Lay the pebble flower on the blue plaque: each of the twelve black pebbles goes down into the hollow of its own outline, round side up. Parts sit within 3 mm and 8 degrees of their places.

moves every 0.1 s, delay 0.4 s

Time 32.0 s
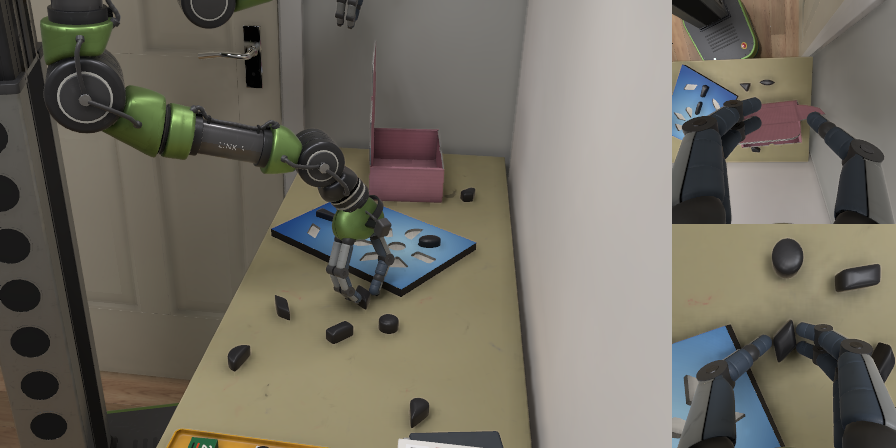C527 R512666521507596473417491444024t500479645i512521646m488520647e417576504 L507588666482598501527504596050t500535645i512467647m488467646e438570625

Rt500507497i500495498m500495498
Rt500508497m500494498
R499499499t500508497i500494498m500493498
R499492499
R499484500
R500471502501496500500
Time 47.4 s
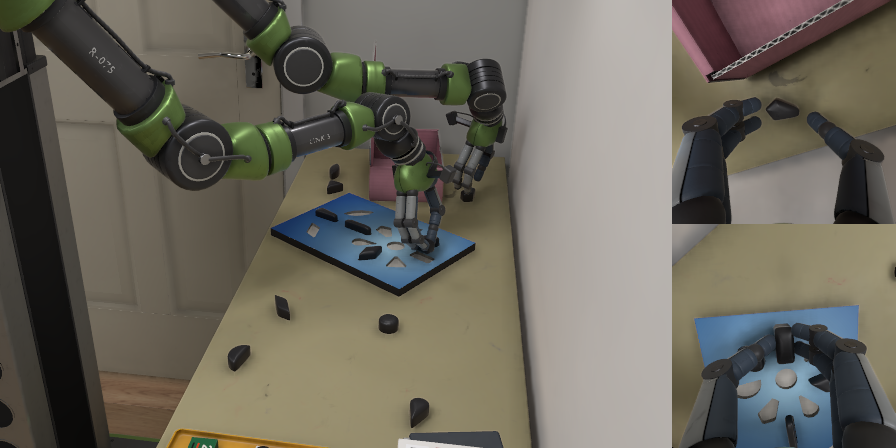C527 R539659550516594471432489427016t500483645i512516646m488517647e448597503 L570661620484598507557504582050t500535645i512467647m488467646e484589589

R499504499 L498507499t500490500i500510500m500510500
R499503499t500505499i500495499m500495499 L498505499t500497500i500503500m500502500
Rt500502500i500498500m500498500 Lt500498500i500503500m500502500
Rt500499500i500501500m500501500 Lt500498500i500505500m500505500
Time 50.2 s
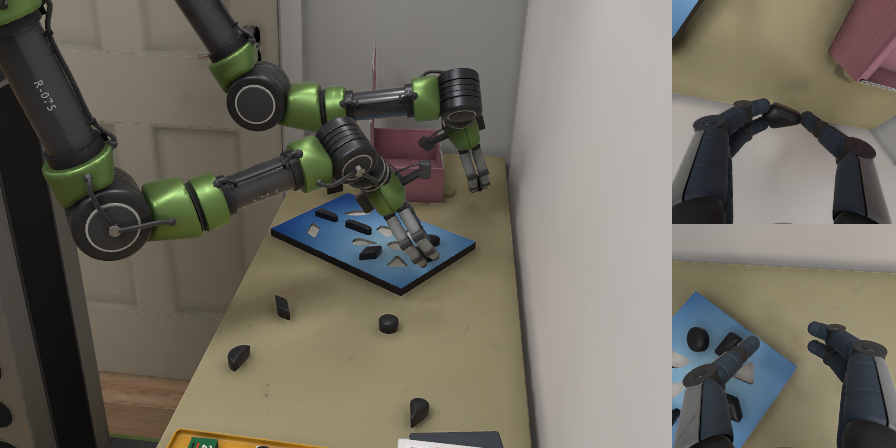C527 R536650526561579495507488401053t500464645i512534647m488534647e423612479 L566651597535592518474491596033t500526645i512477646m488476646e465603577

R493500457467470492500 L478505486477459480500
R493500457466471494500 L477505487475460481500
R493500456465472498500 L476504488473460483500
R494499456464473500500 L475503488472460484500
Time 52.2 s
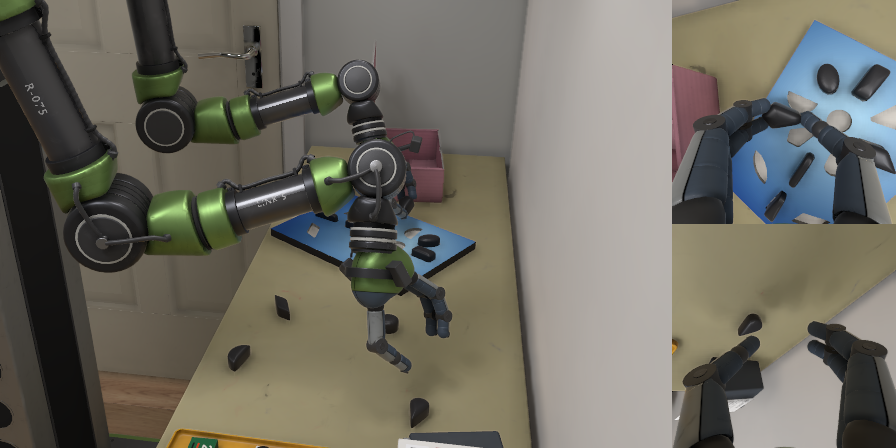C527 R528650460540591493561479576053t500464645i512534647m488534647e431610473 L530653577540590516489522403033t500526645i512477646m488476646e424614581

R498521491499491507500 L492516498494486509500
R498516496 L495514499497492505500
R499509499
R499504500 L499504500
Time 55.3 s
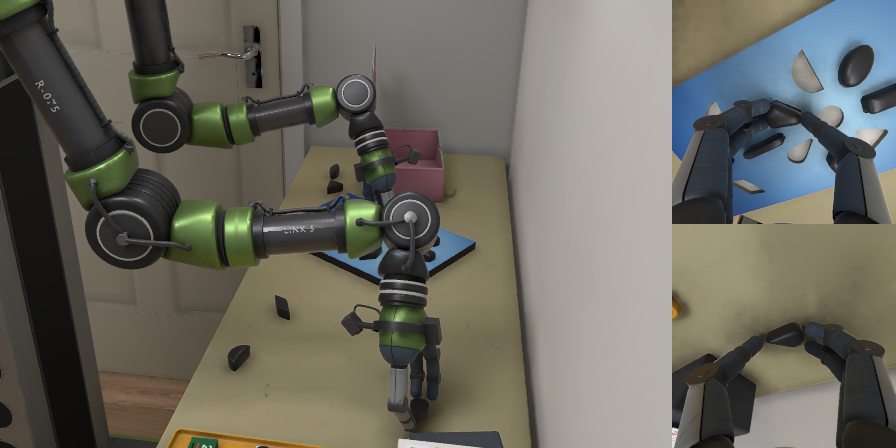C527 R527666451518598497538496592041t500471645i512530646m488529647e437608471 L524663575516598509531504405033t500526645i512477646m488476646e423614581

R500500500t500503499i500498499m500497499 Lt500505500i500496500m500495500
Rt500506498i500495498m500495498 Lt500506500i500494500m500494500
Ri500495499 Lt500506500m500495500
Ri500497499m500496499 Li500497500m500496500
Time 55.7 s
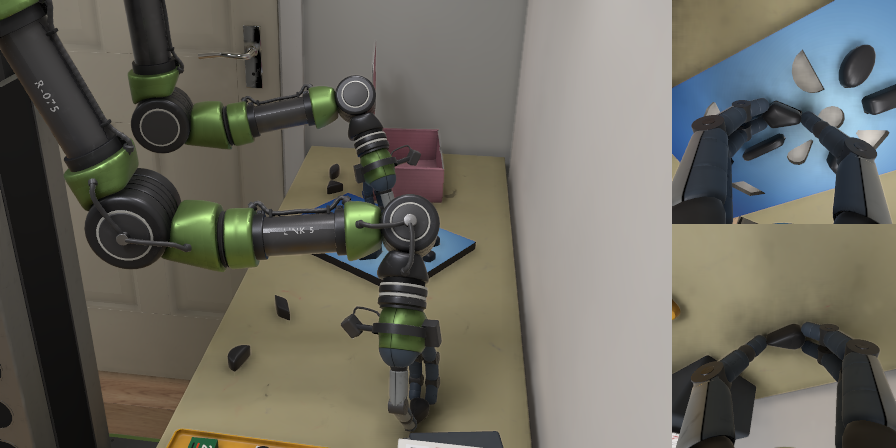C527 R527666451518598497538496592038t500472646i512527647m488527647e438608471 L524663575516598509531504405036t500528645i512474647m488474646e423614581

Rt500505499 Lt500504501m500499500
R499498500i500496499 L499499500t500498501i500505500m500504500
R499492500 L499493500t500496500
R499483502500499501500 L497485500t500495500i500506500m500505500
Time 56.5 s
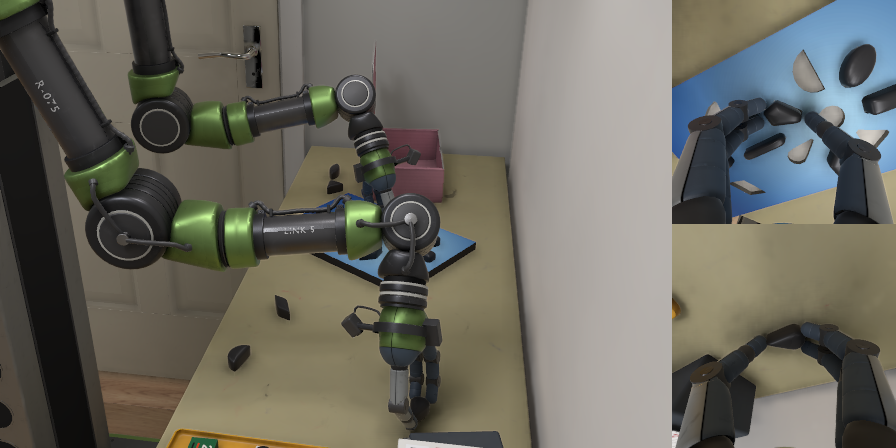C527 R527665451517598497538497592036t500473645i512527646m488526646e438608471 L523662575516598509531504405040t500530645i512474647m488472646e423614581

R491479565499471500500i500495499 L455455522502491502500t500498500i500502500m500501500
R491488571499468500500 L452460530502487502500t500500501i500499500
R490495574499467500500m500494499 L453467539502484502500t500502501
R490498575499466499500t500507498 L456474547502481503500
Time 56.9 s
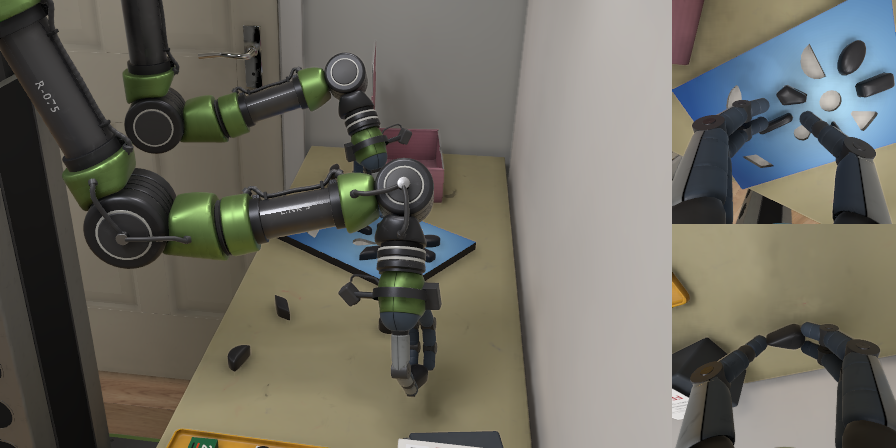C527 R526654460518598498525497597036t500473645i512527646m488526646e435609473 L516649577514598510534505406032t500525645i512477646m488475646e418614580

R490500576500466500500 L462481554503478503500
R490500576500466500500 L467488559504477502500
R491500576501466500500 L473495562504476501500
R491499576501466500500 L480501563505475501500
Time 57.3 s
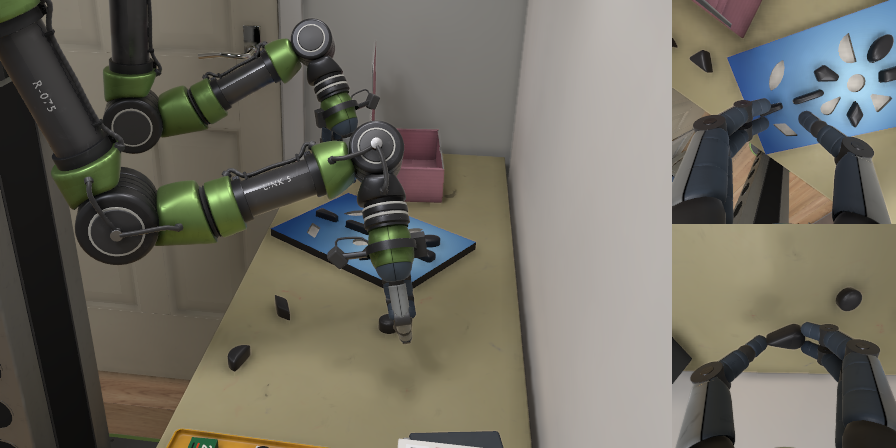C527 R523651483517598503489499599036t500473645i512527646m488526646e429610478 L501638589511598514548507413032t500525646i512477646m488476646e409613577

R491499576501466500500 L486506563505475500500
R490499576501466501500 L492510562505475500500
R490499575501466501500 L497515562506475499500
R490499575501466501500 L502519561506476498500
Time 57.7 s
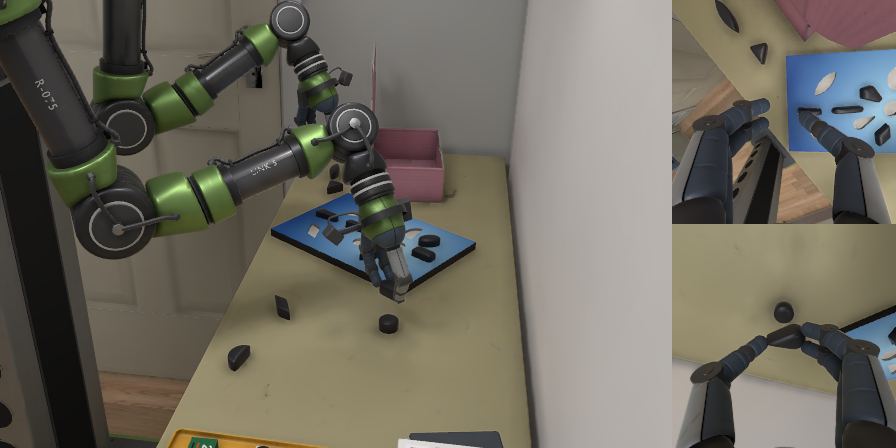C527 R521651507515598509454499589036t500473645i512527646m488526647e427611482 L492635607505598519569511428032t500526646i512476646m488476646e407613573

R491499575501466500500 L508526559507476497500
R491499575501466500500 L514531557507477497500
R491502570502468501500 L518537549506480496500
R492505563501471501500 L520539540506484496500
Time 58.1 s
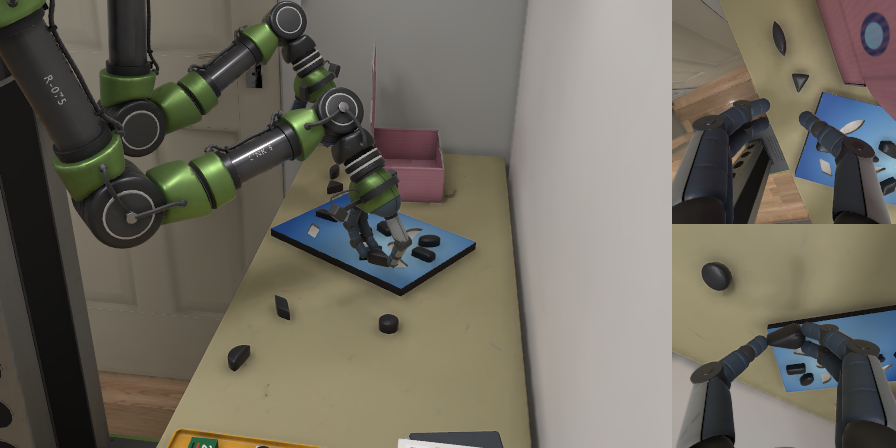C527 R518651532510599513425498566036t500473645i512527646m488526647e429609488 L490639627499597524586513450032t500526646i512476646m488476646e412613573

R494511549501477501500 L517537528505488497500
R495516536501483500500 L514532519504492498500
R496517521501490500500 L509525511502495498500
R497514511 L505517506
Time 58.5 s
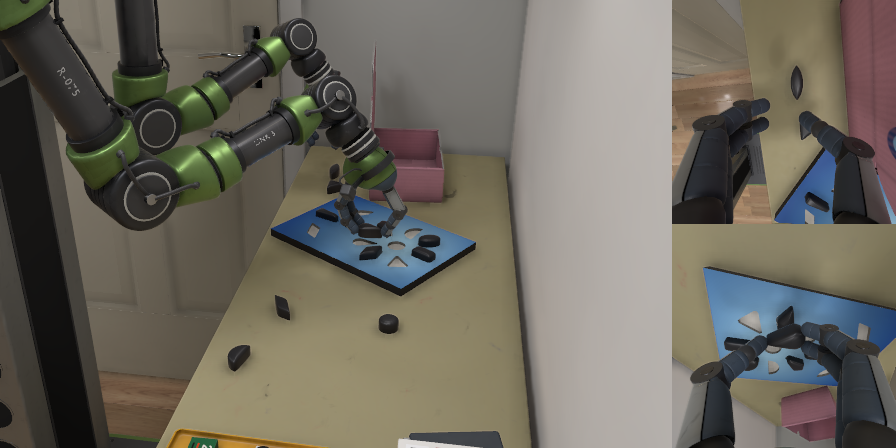C527 R515652555503599516406497535036t500473645i512527646m488526647e432607495 L495650644496595529595513472032t500526646i512476646m488476646e417614577

R498509504501498500500 L502510502501499499500
hold
hold
hold
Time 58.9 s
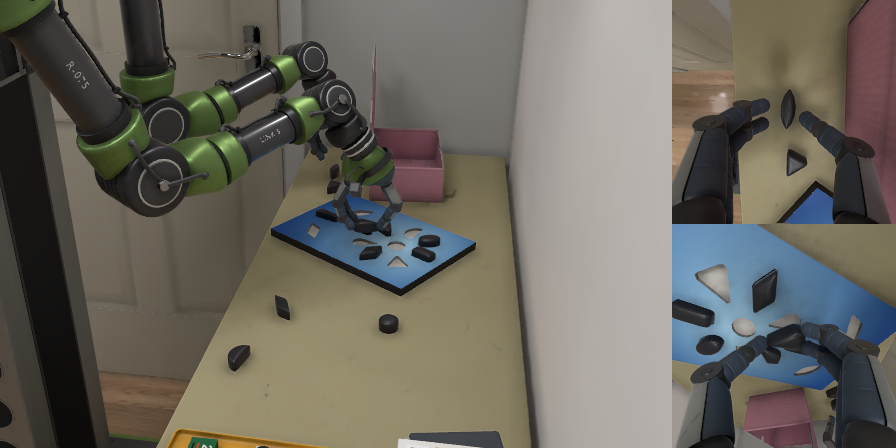C527 R514657564500599517402497521036t500473645i512527646m488526647e434605499 L499659649495595532597512479032t500526646i512476646m488476646e419614579

hold
hold
hold
hold
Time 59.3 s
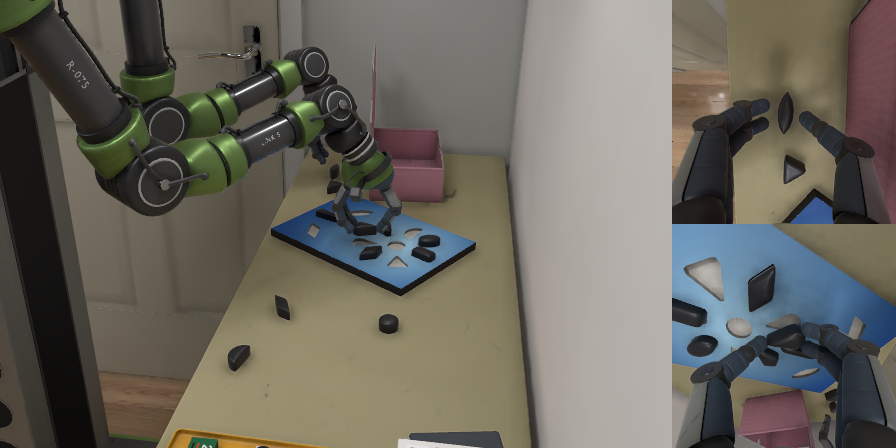C527 R514659564500598518402496520036t500473645i512527646m488526647e434605499 L499661649496594533597512479032t500526646i512476646m488476646e419614579

R499502498502499500500
R499505497503499500500
R499508496503499500500
R500509497
R500508498502500500500
R500506499
R499504499
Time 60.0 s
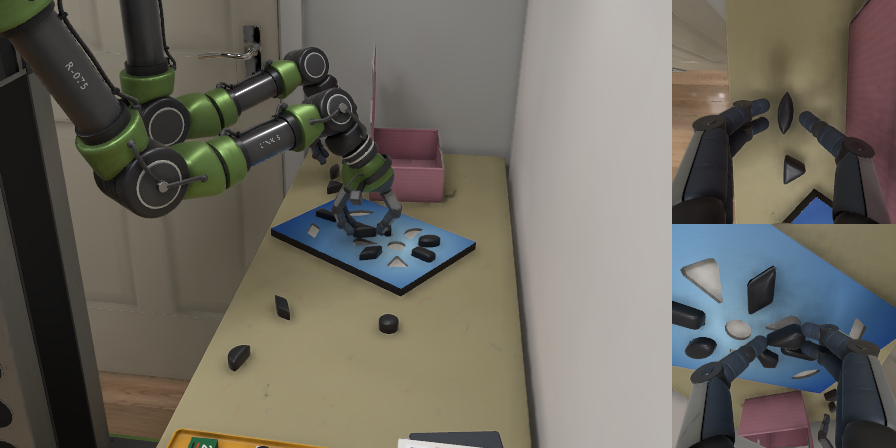C527 R514660564500598520402496519036t500473645i512527646m488526647e433606498 L499661649496594532597512479032t500526646i512476646m488476646e419614579

R499503499500500500500t500504499m500495499
Rt500501500i500498500m500498500
Rt500499500i500501500m500501500
Rt500498500i500502500m500502500
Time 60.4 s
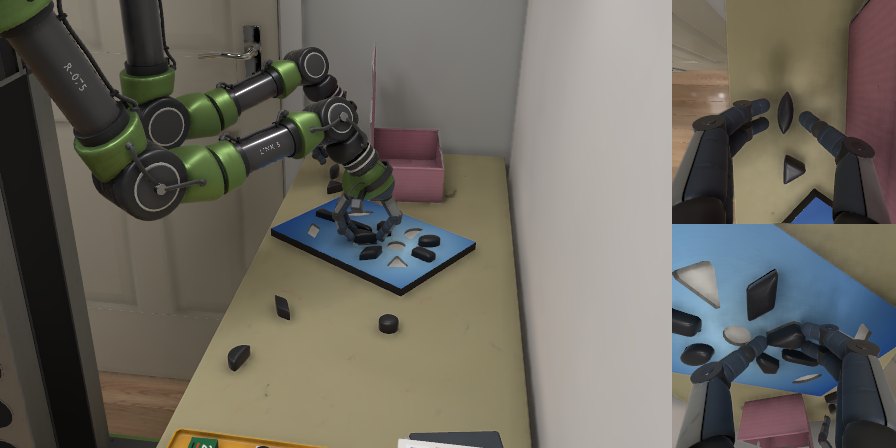C527 R514662564499598521402495519036t500473645i512527646m488526647e433606497 L499661649496594532597512479032t500526646i512476646m488476646e419614579

Rt500497500i500504500m500504500
Rt500497500i500504500m500504500
Rt500497500m500504500
Rt500497500i500502500
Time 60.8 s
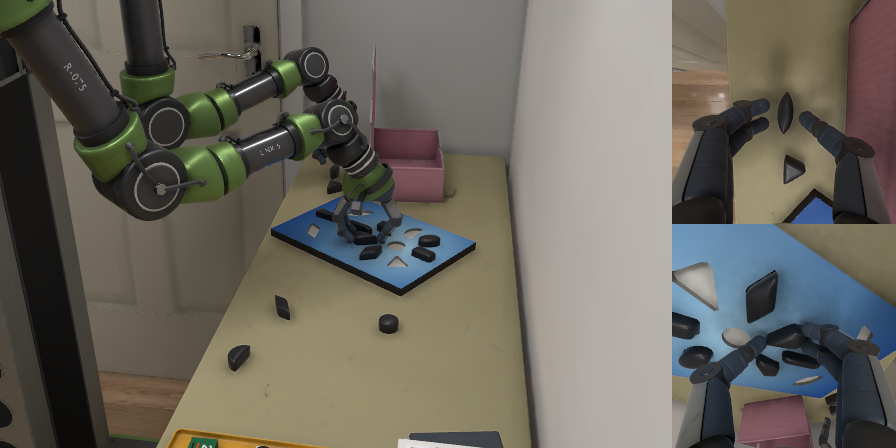C527 R514663564499598521402495519039t500471645i512528646m488528647e433606497 L499661649496594532597512479032t500526646i512476646m488476646e419614579

R499498499t500503501i500496500m500495500
R498493499m500495500
R497485497m500495500
R492478490501498499500t500505500i500495500m500495500
R486474481502496499500t500502499i500499500m500498500
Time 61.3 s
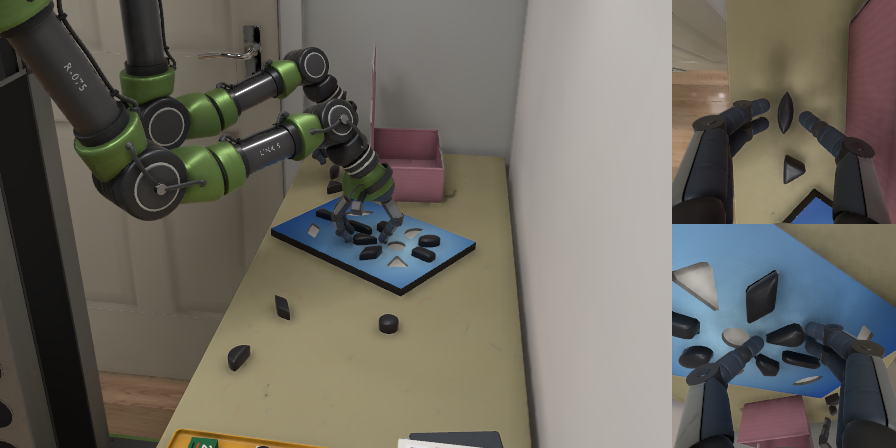C527 R514663564499598521402495519046t500468645i512531646m488532647e433606497 L499661649496594532597512479032t500526646i512476646m488476646e419614579

R476477467503493498500t500506498i500497499m500496499
R469483455504491498500t500502500i500499500m500499500
R463491448504490498500t500504499i500497499m500497499
R461496444503489498500t500499501i500499501m500500501
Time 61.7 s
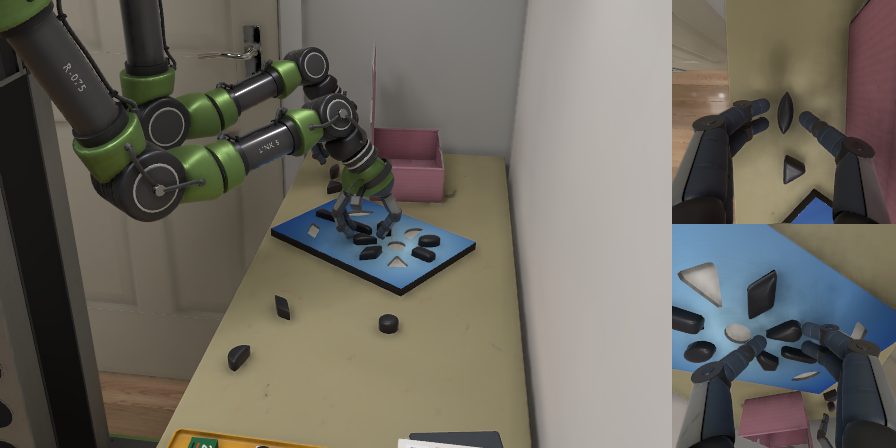C527 R513659562500598521402496518035t500473646i512526646m488525647e431607495 L499661649495594532597512479032t500526646i512476646m488476646e419614579

R460498444502488499500
R460499444501488501500
R460499444500488502500
R461500445500488503500
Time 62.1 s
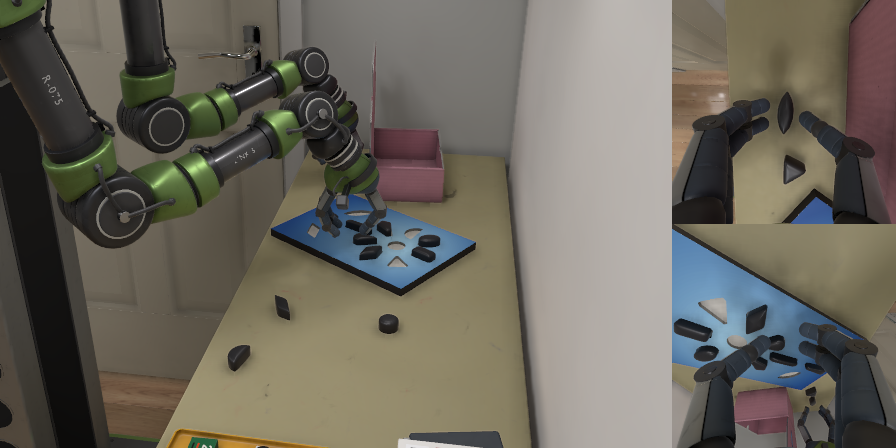C527 R504654549500597525400497509029t500477645i512524646m488523646e417613481 L499661649496594532597512479032t500526646i512476646m488476646e419614579

R463504448499488504500
R467508454499490505500
R474513464499492505500
R481516473499494504500
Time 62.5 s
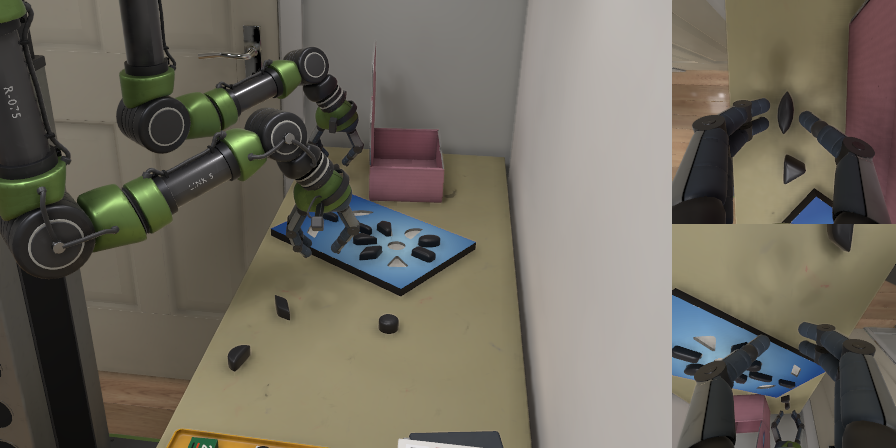C527 R492653531496596526400497496031t500475645i512524647m488524647e402614470 L499661649496594532597512479032t500526646i512476646m488476646e419614579

R487516483
R493514491
R496509495500499501500
L499499500
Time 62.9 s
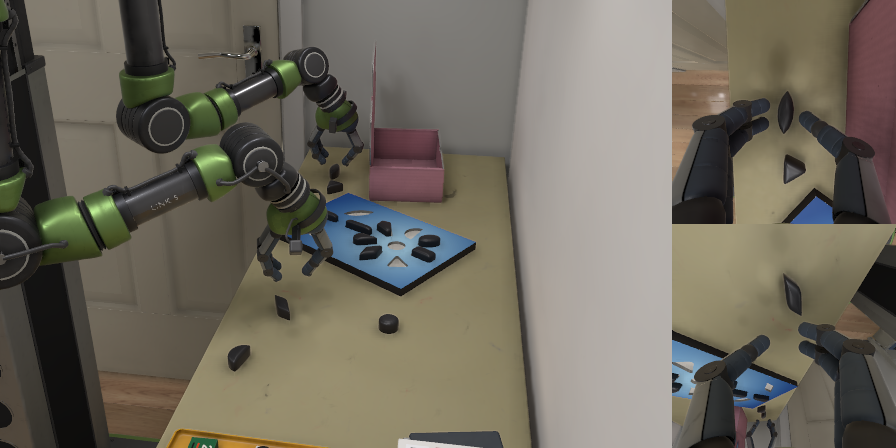C527 R482656517488596525401492485031t500475645i512524647m488524647e392613466 L499661649496594533597512479032t500526646i512476646m488476646e419614579

hold
R499500500
hold
hold
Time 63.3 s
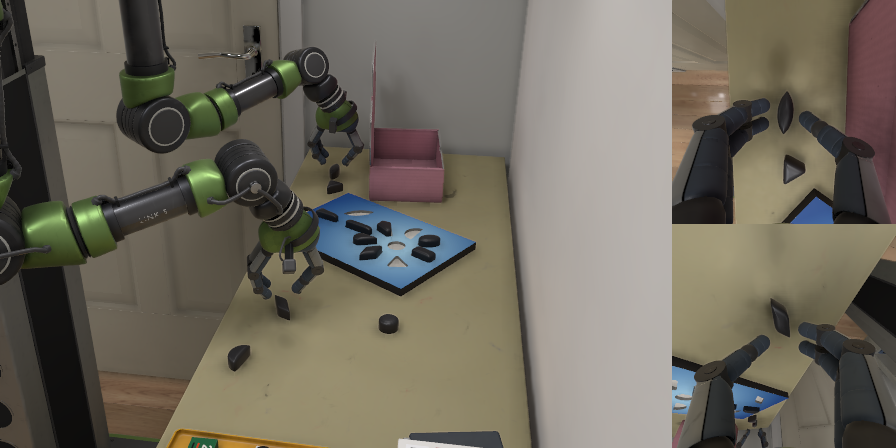C527 R479660514486596524402490482031t500475645i512524647m488524647e390613466 L499661649496594533597512479032t500526646i512476646m488476646e419614579

hold
R499504500
R499509499t500501500i500499500m500498500
R499513499t500504499i500496499m500496499
R499514499t500503500i500496500m500495500
R499512499t500505500i500495500m500494500
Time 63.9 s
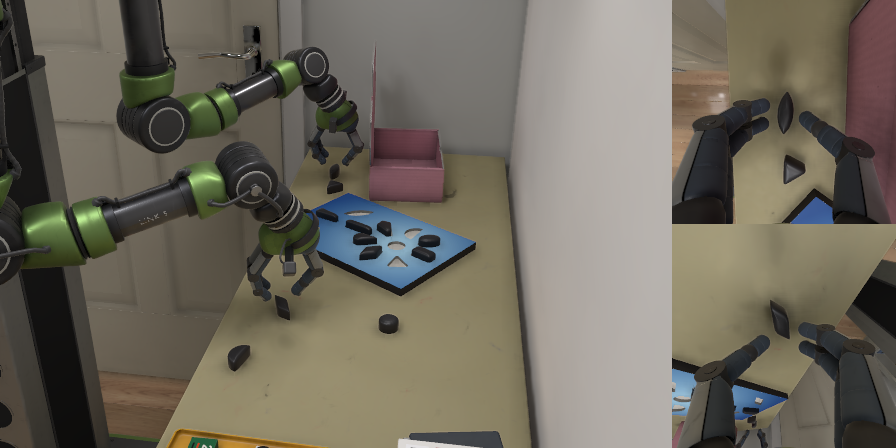C527 R479661514486596524402490482031t500475645i512524647m488524647e390613466 L499661649496594533597512479032t500526646i512476646m488476646e419614579

R499509499i500496500m500495500
Rt500504500i500495500m500494500
R499502500t500505500i500495500
Rt500502500i500498500m500499500
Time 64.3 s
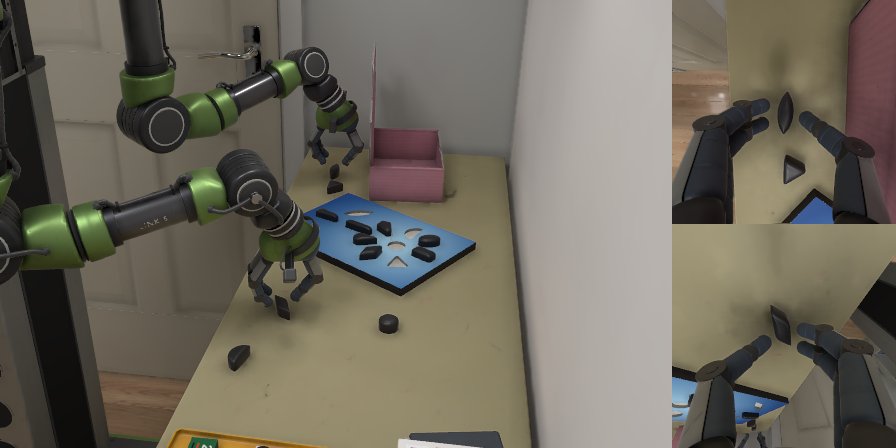C527 R479664514486596524402490482025t500478645i512521646m488520647e390613466 L499661649496594533597512479032t500526646i512476646m488476646e419614579

Rt500503499i500498499m500497499
Rt500505497i500496498m500494497
R499499500t500507497i500495498
R499492500m500493498
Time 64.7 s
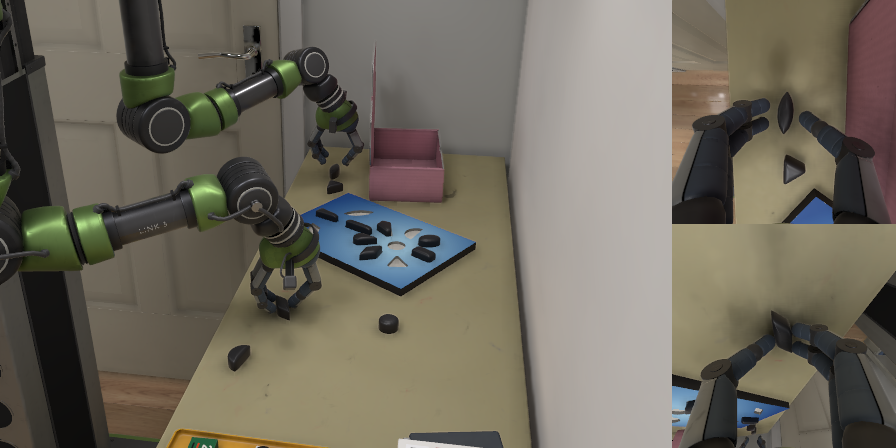C527 R479666514486596524402490482016t500483646i512516647m488515647e390613466 L499660649496594533597512479032t500526646i512476646m488476646e419614579

R500484502500500499500
R501473509500501498500
R502466519501503498500
R505465536502507497500
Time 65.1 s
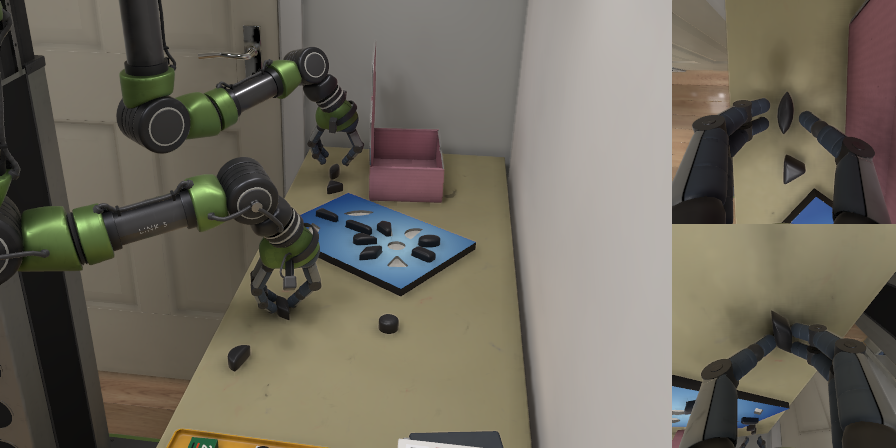C527 R479666514486596524402490482014t500483645i512516646m488514646e390613466 L499661649496594533597512479032t500526646i512476646m488476646e419614579

R507469551503510497500
R509478562503512497500
R511487569503513498500
R511494572503513499500
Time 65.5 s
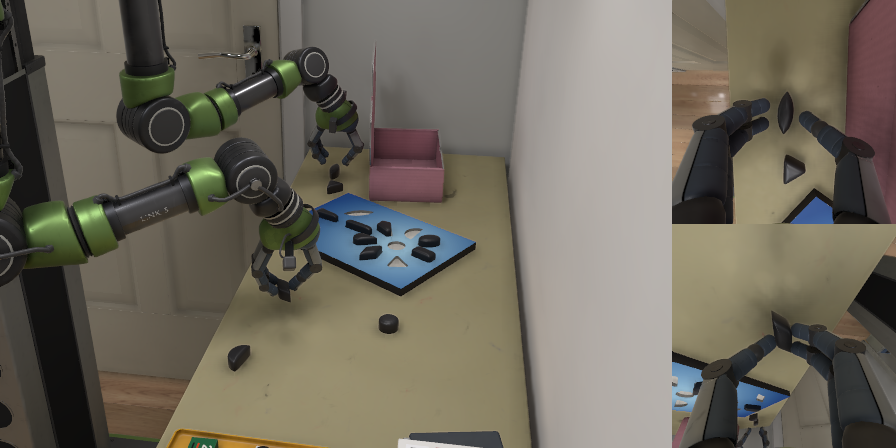C527 R480657519488596525401492485014t500483645i512516646m488514647e392613465 L499660649496594533597512479032t500526646i512476646m488476646e419614579

R511497573502513500500
R511498573501513501500
R511499572500513502500
R510502568499512503500
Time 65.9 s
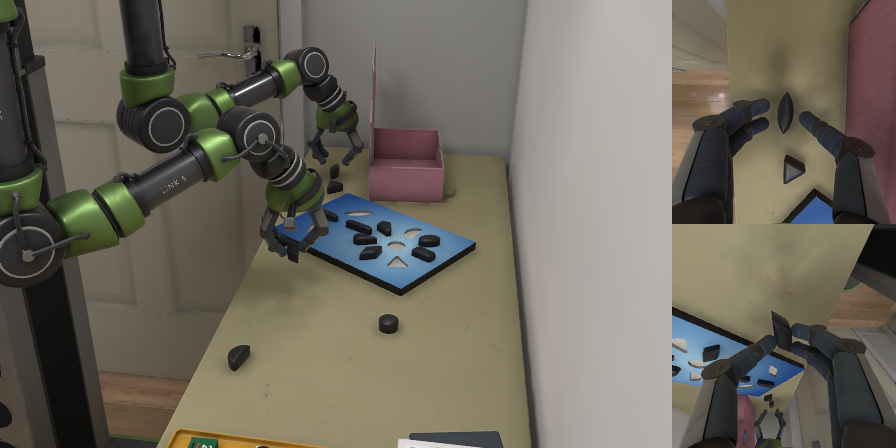C527 R484652539494596529400495498014t500483645i512516646m488514647e403614470 L499661649495594533597512479032t500526646i512476646m488476646e419614579

R509506561498510503500
R507511549498508503500
R505515536498506502500
R503515522499504501500
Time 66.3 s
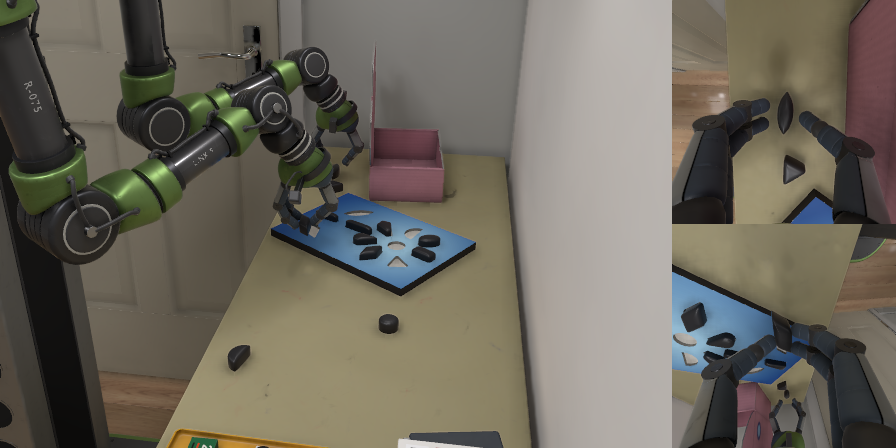C527 R488652562496596529401493512014t500483645i512516646m488514647e416612484 L499661649496594533597512479032t500526646i512476646m488476646e419614579

R501513511
R500508504
R499504501
hold
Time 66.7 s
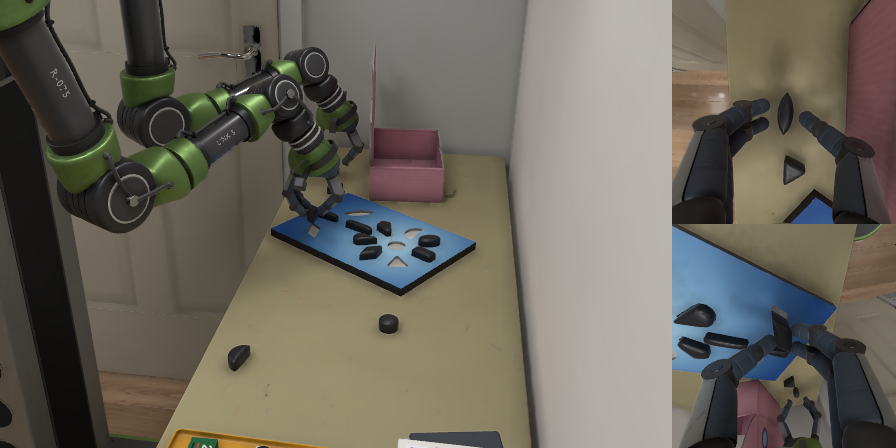C527 R490656576496596527403490520014t500483645i512516646m488514647e423609496 L499661649495594532597512479032t500526646i512476646m488476646e419614579

hold
hold
hold
hold
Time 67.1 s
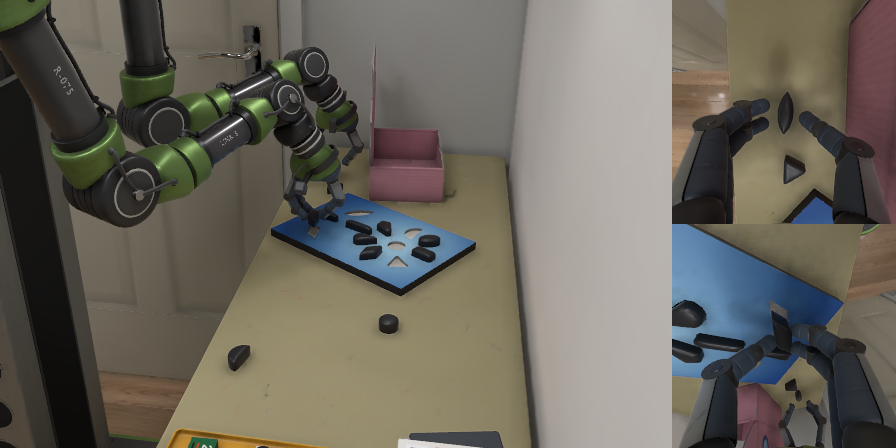C527 R490658577496596527403490521014t500483645i512516646m488514647e423609497 L499661649496594533597512479032t500526646i512476646m488476646e419614579

hold
hold
R499499498
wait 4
R500502499502499501500 L500501499
R500505498504499501500 L500504499
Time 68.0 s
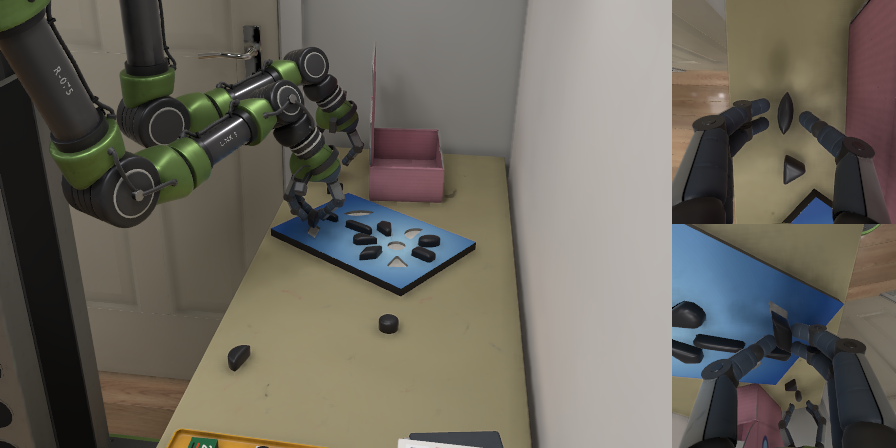C527 R490658577496596527403490521014t500483645i512516646m488514647e423609496 L499661649496594532597512479032t500526646i512476646m488476646e419614579

R500508498504499501500 L500508499
R499509498503499501500 L499510499t500499500
R499508499502499501500 L499511499t500496499i500502500m500502500
R498506499 L499510499t500496500i500503500m500503500
R499504499 L499508499t500490500i500510500m500510500
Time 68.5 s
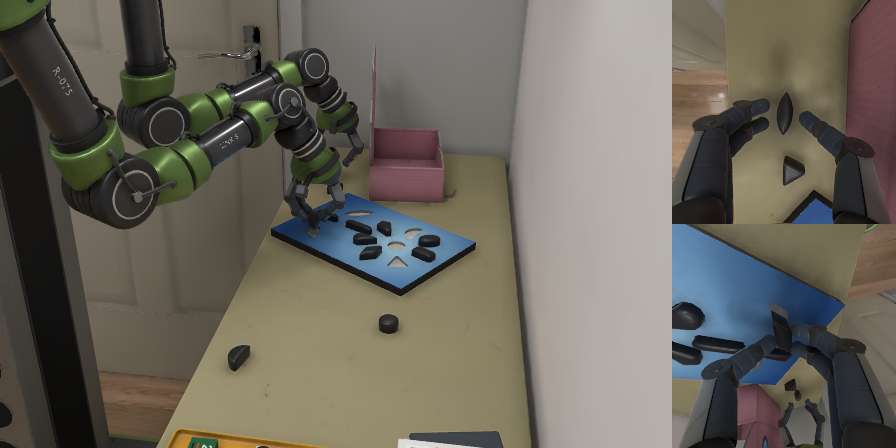C527 R490660577495595530403489520014t500483645i512516646m488514647e423609495 L500662649495594532597512479032t500526646i512476646m488476646e419614579

R499503499 L499506499t500498500i500502500m500502500
R499502499 Lt500498500i500502500m500502500
Lt500499500i500501500m500501500
Lt500495499i500504499m500504499
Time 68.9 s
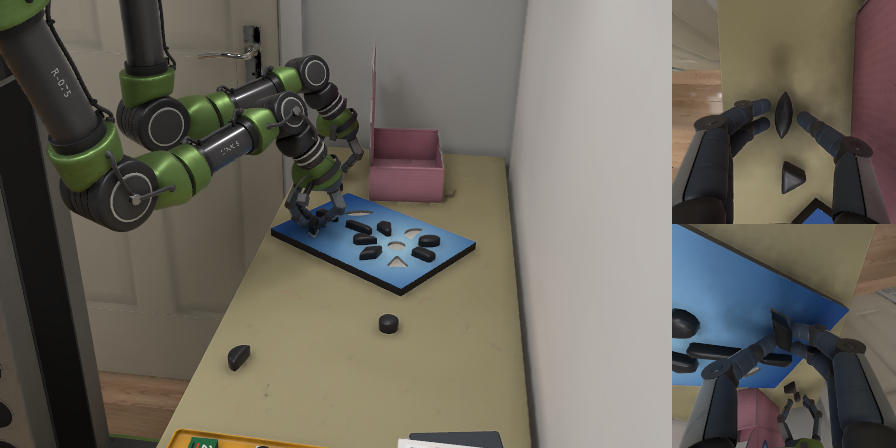C527 R490662577494595531403487519014t500483645i512516646m488514647e423609495 L500665649495595532597512479024t500521645i512480647m488479646e419614579

Rt500505499i500496499m500495498 Lt500497500i500503500m500503500
Rt500502500i500499500m500498500 Lt500501500i500505500m500504500
Rt500499500i500501500m500501500 Lt500498500i500502500m500501500
Rt500498500i500502500m500502500 Lt500494498i500504499m500503499
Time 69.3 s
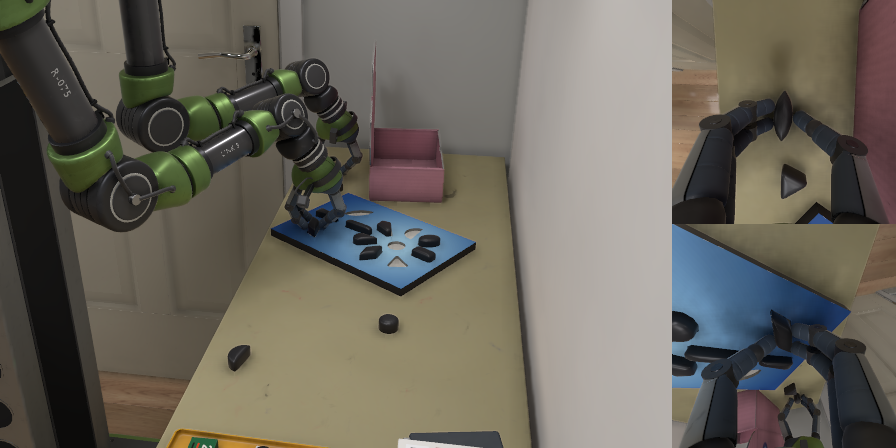C527 R490663577494595531403487519014t500483645i512516646m488514647e423609495 L500666649496594532597512479018t500518645i512483646m488482646e419614578

Rt500496500i500503500m500503500 Lt500491497i500503498m500504498
Rt500496500i500504500m500504500 Li500504498
Rt500496500i500503500 Li500506498m500506498
hold
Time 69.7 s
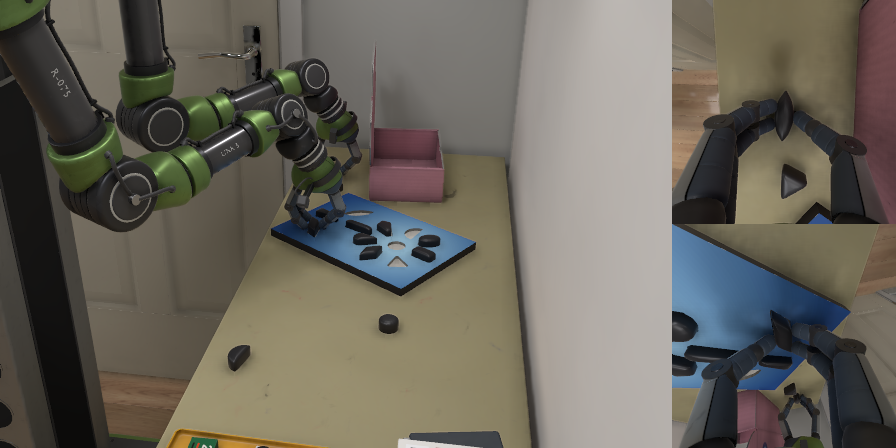C527 R490663577494595531403487519017t500482645i512517646m488516647e423609495 L499666649496594533597512479016t500518646i512484647m488483647e419614578

Rt500497500
hold
R499499499t500495500i500503500m500505500 L499498500
R499494499t500494501 L498491499
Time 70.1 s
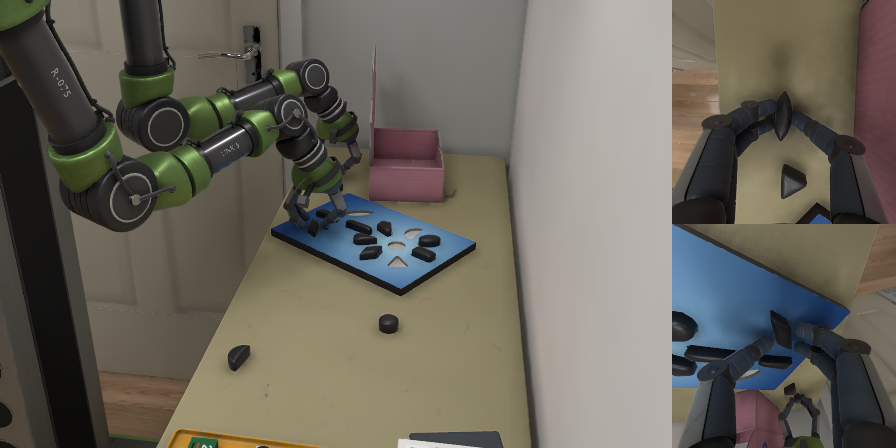C527 R490663577494595531403487519024t500478645i512521646m488519647e423609495 L500666649496594533597512479015t500516645i512484646m488483646e419614578

R499487497t500494501 L497483497500501500500
R497479491501501499500t500499500m500502499 L490473491500503501500
R494475481t500502500i500501500 L481466483499505502500
R490477467501502498500 L471462471498509504500
R487482456502503498500 L464462462496513507500
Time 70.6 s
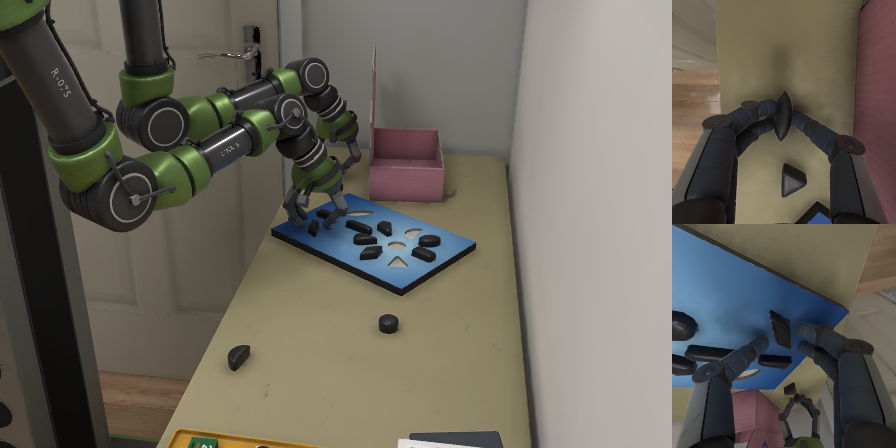C527 R490661577494595531403487519033t500473645i512523647m488524647e423609495 L499665649496594532597512479015t500516645i512484647m488483646e419614578

R485490447502504498500 L465466457495517509500
R484495444502504498500 L470473456493521510500
R484498442501504498500 L478481458492523510500
R484499442500504498500 L485487460492523509500
